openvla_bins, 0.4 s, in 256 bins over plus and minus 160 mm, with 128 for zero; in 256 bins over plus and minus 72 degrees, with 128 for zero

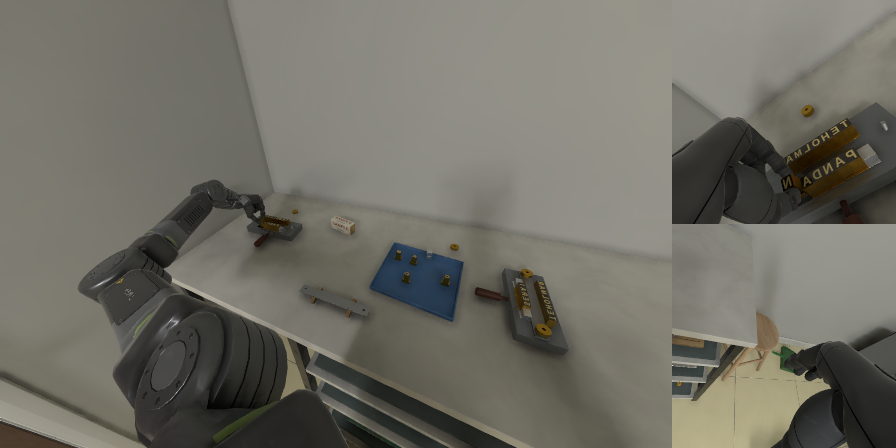R 474 329 -70, 7 82 57, 82 -37 44, 96, tips 15 -12 123, 21 106 124, 4 106 125, -13 107 122, -28 104 102. L -282 -21 837, 16 70 70, -34 70 -63, 2, tips 15 -34 124, 16 -58 126, 7 -45 63, -10 -43 56, -22 -42 51. Base. Head 56 32. Camera 503, -7 -82 -57

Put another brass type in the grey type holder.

128 128 128 128 128 128 255 128 128 128 128 128 128 128 128 128 128 128 128 128 128 128 128 133 129 128 128 128 1 128 128 128 128 128 128 128 128 128 128 128 128 128 128 128 128 128 128 128 128
